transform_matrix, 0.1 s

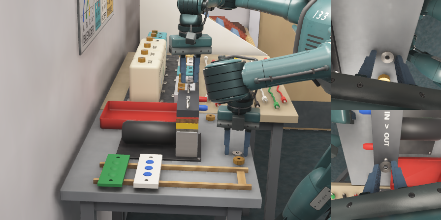R 427 -109 182, 0 0 -100, 97 24 0, 23. L 293 -4 12, 0 0 -100, -99 11 0, 39. Base. Camera 432 1359 626, 4 -94 -35, -100 -5 1
right matrix: -0.236 0.972 -0.001 0.427 0.972 0.236 0.004 -0.109 0.004 0.000 -1.000 0.182; gripper: 0.023
left matrix: -0.113 -0.994 0.003 0.293 -0.994 0.113 -0.004 -0.004 0.003 -0.003 -1.000 0.012; gripper: 0.039
base: 0.000 0.000 0.000

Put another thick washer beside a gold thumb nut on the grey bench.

right matrix: -0.211 0.978 -0.001 0.413 0.977 0.211 0.004 -0.124 0.004 0.000 -1.000 0.197; gripper: 0.000
left matrix: -0.114 -0.994 0.000 0.290 -0.994 0.114 -0.004 -0.003 0.004 -0.001 -1.000 0.010; gripper: 0.040
